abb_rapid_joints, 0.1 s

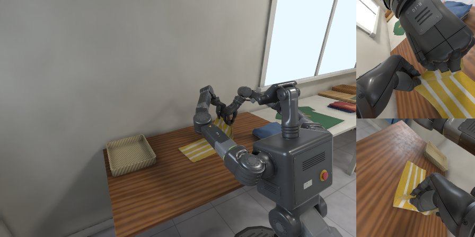R joints 110 34 -70 95 110 -78 -22, 504 -47 166, 0 0 -100, 8 100 0, 0, tips 16 37 124, 21 51 126, 2 50 126, -12 45 121, -28 49 109. L joints 116 4 -79 45 118 -83 -49, 613 -55 170, 0 0 -100, 7 100 0, 0, tips 14 -38 125, 22 -53 127, 3 -51 127, -13 -47 121, -28 -49 110. Torso joints 129. Base. Camera -310 699 701, 83 -38 -41, -44 -90 -5
T_ROB_R: MoveAbsJ [109.5,33.8,-69.6,94.5,110.4,-78.2,-21.5], vmax, fine, tool0;
T_ROB_R: g_MoveTo 0.0;
T_ROB_R: Set_thumb [15.8,36.5,123.9];
T_ROB_R: Set_index [21.4,51.4,126.0];
T_ROB_R: Set_middle [2.3,49.9,125.7];
T_ROB_R: Set_ring [-11.9,45.5,121.0];
T_ROB_R: Set_little [-27.8,48.7,109.3];
T_ROB_L: MoveAbsJ [116.0,4.3,-78.6,45.3,118.1,-82.5,-49.5], vmax, fine, tool0;
T_ROB_L: g_MoveTo 0.0;
T_ROB_L: Set_thumb [14.2,-37.5,125.1];
T_ROB_L: Set_index [21.7,-53.2,126.5];
T_ROB_L: Set_middle [2.6,-50.8,127.2];
T_ROB_L: Set_ring [-12.6,-47.1,121.5];
T_ROB_L: Set_little [-27.8,-48.8,109.6];
Set_torso [129.3];
Set_base [0.0,0.0,0.0];

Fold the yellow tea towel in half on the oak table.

T_ROB_R: MoveAbsJ [109.7,33.5,-69.5,94.3,110.3,-78.2,-21.4], vmax, fine, tool0;
T_ROB_R: Set_thumb [21.1,77.8,100.1];
T_ROB_R: Set_index [17.8,23.5,110.7];
T_ROB_R: Set_middle [5.5,36.4,117.9];
T_ROB_R: Set_ring [-11.2,42.1,119.2];
T_ROB_R: Set_little [-27.7,48.7,109.3];
T_ROB_L: MoveAbsJ [116.0,4.6,-78.5,45.6,118.1,-82.7,-49.4], vmax, fine, tool0;
T_ROB_L: Set_thumb [21.3,-84.3,97.1];
T_ROB_L: Set_index [18.0,-24.2,111.5];
T_ROB_L: Set_middle [5.8,-33.9,117.8];
T_ROB_L: Set_ring [-12.4,-47.3,121.1];
T_ROB_L: Set_little [-27.7,-48.8,109.6];
Set_base [0.0,0.1,0.0];
